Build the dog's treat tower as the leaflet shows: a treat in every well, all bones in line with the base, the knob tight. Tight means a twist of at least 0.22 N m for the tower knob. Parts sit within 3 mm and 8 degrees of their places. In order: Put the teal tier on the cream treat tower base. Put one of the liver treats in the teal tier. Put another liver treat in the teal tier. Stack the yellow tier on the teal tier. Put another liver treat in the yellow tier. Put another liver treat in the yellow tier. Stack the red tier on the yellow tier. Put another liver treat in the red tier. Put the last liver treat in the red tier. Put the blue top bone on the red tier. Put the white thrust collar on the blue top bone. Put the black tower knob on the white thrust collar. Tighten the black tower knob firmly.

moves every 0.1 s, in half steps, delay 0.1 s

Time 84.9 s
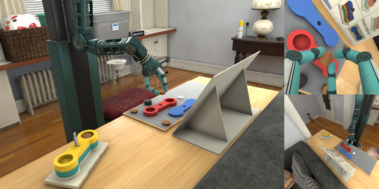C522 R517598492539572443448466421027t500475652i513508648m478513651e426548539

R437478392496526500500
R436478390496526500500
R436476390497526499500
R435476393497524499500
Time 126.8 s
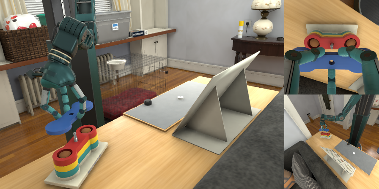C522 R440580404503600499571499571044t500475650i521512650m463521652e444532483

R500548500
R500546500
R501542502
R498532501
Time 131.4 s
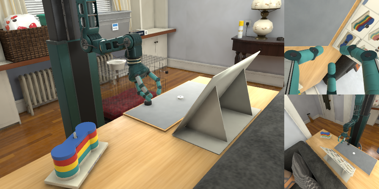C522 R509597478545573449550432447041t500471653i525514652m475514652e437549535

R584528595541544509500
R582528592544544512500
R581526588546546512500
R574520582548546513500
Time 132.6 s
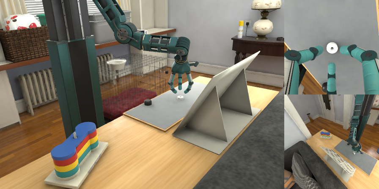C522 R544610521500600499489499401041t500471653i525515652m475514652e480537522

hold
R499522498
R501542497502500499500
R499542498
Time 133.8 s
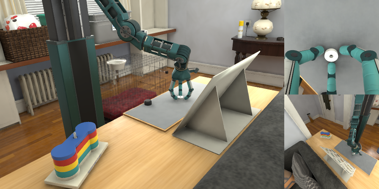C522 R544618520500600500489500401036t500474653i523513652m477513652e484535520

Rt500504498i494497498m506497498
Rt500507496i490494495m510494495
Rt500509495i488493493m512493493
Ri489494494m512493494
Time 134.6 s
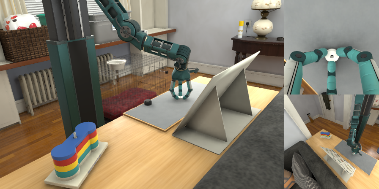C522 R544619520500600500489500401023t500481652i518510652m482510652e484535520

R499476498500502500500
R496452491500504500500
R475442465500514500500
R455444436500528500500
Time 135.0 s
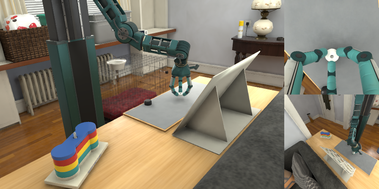C522 R543612519500600500487500401023t500481652i517510651m482510652e481537521

R436458416500538500500
R424472408500542500500
R419480406501542502500
R419482406501542502500
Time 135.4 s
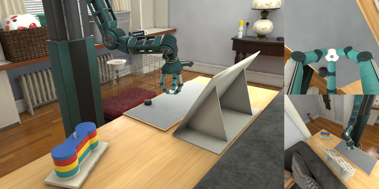C522 R529604501501600501460501408023t500481652i517510651m482510652e467543519

R420480405499542503500
R422478404499540503500
R423476402498538501500
R425476401498536501500
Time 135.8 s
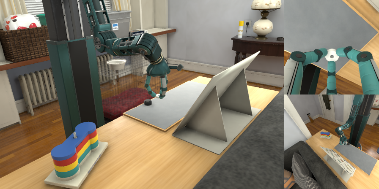C522 R512599481501600501435501424023t500481652i517510651m482510652e457545516

R425476401498536501500
R424474403499536503500
R420474405499534503500
R419476406499534503500m511493494
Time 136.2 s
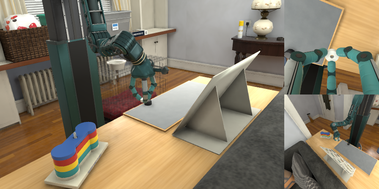C522 R496593461501600500418501443023t500481652i517510651m482510652e452544510

R419476407498536501500
R418476408500536500500
R418478410501536502500
R419476407499538503500
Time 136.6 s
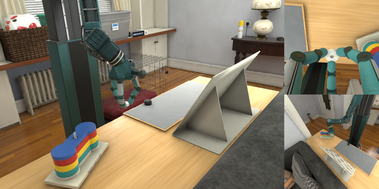C522 R478588441501600501406501467023t500481652i517510651m482510652e447541500

R421476407499540503500
R419476407498542501500
R420474409498542501500
R423474410498542501500
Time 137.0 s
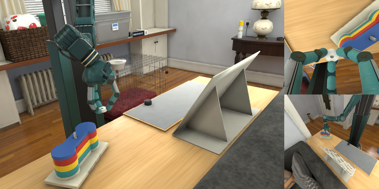C522 R461583421501600500400501496023t500481652i517510651m482510652e441535487

R429478421498540501500
R436484433498534501500
R453496454498524501500
R471506471498516501500
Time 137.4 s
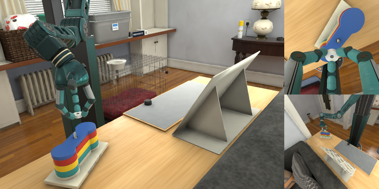C522 R446579405501600500403501523023t500481652i517510651m482510652e435526476

R488508487i490495495m511492494
hold
hold
hold
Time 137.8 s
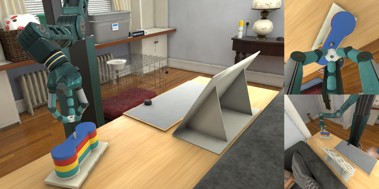C522 R444581403500600500404501528023t500481652i518510651m482510652e433524474

R500504500m511492494
R500508500m511492494
R500512500m511492494
R500512500m511492494
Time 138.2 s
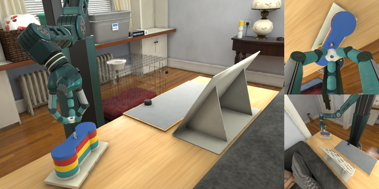C522 R444582403500600500404500528023t500481652i518510651m482510652e433524474

R500512500m511492494
R500510500m511492494
R500512500m511492494
R500512500m511492494
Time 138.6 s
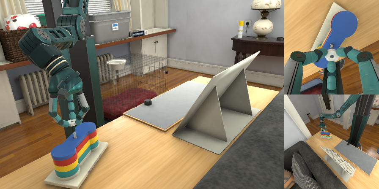C522 R444584403500600500404500528023t500481652i518510651m482510652e433524474

R500510500m511492494
R500510500m511492494
R500512500m511492494
R500512500m511492494
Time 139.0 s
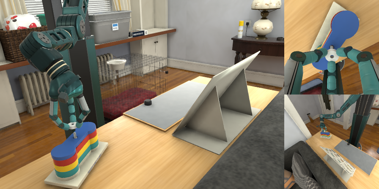C522 R444587403500600500404500528023t500481652i518510651m482510652e433524474

R500512500m511492494
R500512500m511492494
R500512500m511492494
R500512500m511492494
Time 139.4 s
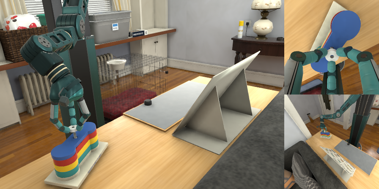C522 R444590403500600500404500528023t500481652i518510651m482510652e433523473

R500510500m511492494
R501510502i490495496m511492494
R500510500i490495496m511492494
R500512500m511492494
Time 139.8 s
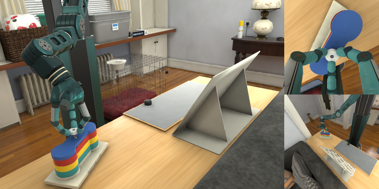C522 R444592403500600500404500528023t500481652i518510652m482510652e433523473

R500512500i489495495m511492494
R500512500i489495495m511492494
R500512500i489495495m511492494
R500510500i489495495m511492494
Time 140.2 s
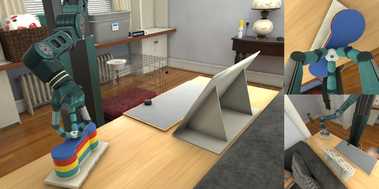C522 R444595403500600500404500528023t500481652i518510652m482510652e433522472

R500510500i489495495m511491494
R500508500i489495495m511491494
Ri489495495m511491494
Ri490495495m511491494
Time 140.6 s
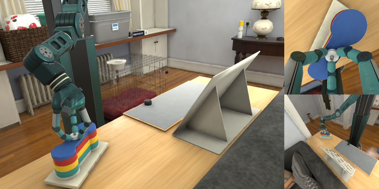C522 R444596403500600499404501528023t500481652i518510652m482510652e433522472

Ri490495495m511491494
Rt500507497i491495496m510492495
Rt500503499i496498499m505496498
Rt500499500i500500501m500500501
Rt500499500i501501500m499501500
Rt500498500i501501500m499501500
Rt500498500i502501500m498501500
Rt500496500i504502500m496502500
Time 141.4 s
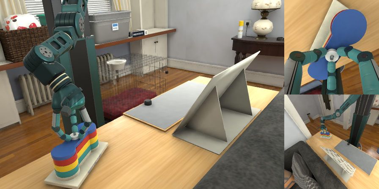C522 R444596403500600499404501528027t500479652i519511652m481511652e433522472

Ri504503500m496503500
Ri504503500m495503500
Ri504502500
R500500500t500499500i504502501m496502501
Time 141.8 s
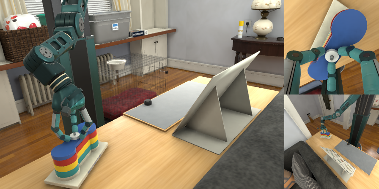C522 R444596403500600499404500528033t500475652i522512651m478513651e433522472

R503482501501500502500t500492500i509505501m491505501
R503456503500498504500i510506501m490506501
R516452519502492521500i505503500m496503500
R532466543504486542500i500500501m501500500
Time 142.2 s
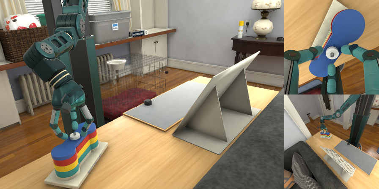C522 R444592403499600499404499527050t500469652i529517652m470517652e433523473

R545484564504484557500i498499500
R549496573500486563500i498499500
R552504587496486564500
R558508600495484562500
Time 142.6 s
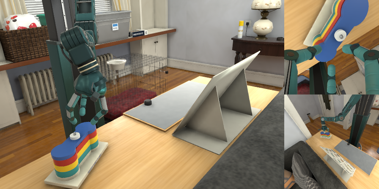C522 R451587415463593499408464517051t500467652i530517652m471517652e446532484

R561516607497484551500
R561526609498482538500
R560534612502482525500
R558536610507484517500
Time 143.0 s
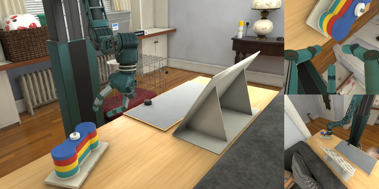C522 R463590437432573490426433509050t500467652i529517652m471517652e457540502

R558532610507486506500
R558526610506488498500
R558522610506488487500
R558522612508486477500
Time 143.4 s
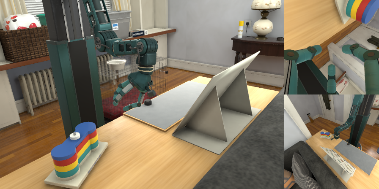C522 R475597460429569484431428498050t500467652i529517652m471517652e457545516

R556526611514484464500
R552532608521482455500
R550532603524482447500
R551526598526482442500
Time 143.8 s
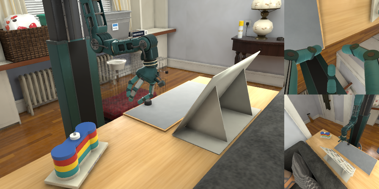C522 R488603484449584483417446484050t500467652i529517652m471517652e448548528

R546518587526486442500
R542512572524492447500
R532512552518498458500
R521514530510500472500
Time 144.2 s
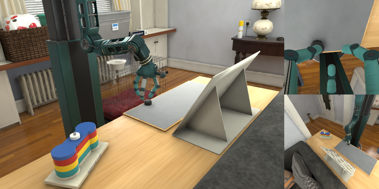C522 R499607503487599495406486468050t500467652i529517652m471517652e435549537

R512512513507502484500
R506506504
hold
R500500500
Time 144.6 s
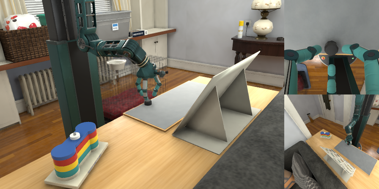C522 R502610507500600500405500468050t500467652i529517652m471517652e431548539

hold
R500516500
R502538499
R502544499
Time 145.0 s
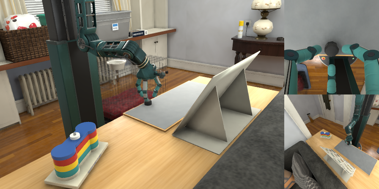C522 R502612507500600500405500468050t500467652i529517652m471517652e431548539

R500534500
R500520500
hold
hold
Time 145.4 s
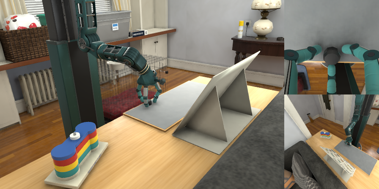C522 R502618507500600500405500468050t500467652i529517652m471517652e432549539

hold
Rt500506500i494497500m505497500
Rt500511500i490494500m509495500
Rt500511500i490494500m510495500
Rt500501500i498499500m501499500
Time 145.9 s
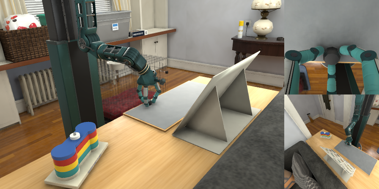C522 R502618507500600500405500468036t500475652i523513653m477514652e432549539

Rt500504498i494496497m506497497
Rt500509496i487493494m512493494
Rt500513495i484491492m516491493
hold
